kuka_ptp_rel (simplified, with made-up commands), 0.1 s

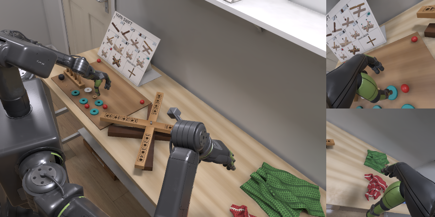R joints 88 66 -51 112 -103 97 -140, 459 -315 366, 0 0 -100, 100 0 0, 96, tips 15 -12 123, 21 106 124, 4 106 125, -13 107 122, -28 104 102. L joints 95 95 -116 126 38 -60 83, 381 438 97, 4 -4 -100, -84 -54 -2, 49, tips 15 -15 124, 24 -78 125, 6 -79 125, -10 -40 66, -21 -39 59. Torso joints 429. Base. Camera 74 -659 1023, 39 63 -67, 89 -45 9

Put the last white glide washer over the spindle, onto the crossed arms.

R: PTP_REL {A1 -0.13, A2 0.07, A3 -0.02, A4 0.09, A5 -0.04, A6 -0.12, A7 0.03}
L: PTP_REL {A1 0.12, A2 2.90, A3 -0.03, A4 -2.57, A5 2.43, A6 3.70, A7 -7.06}
L: GRIP(48.6)
SET_torso({t1 0.8})
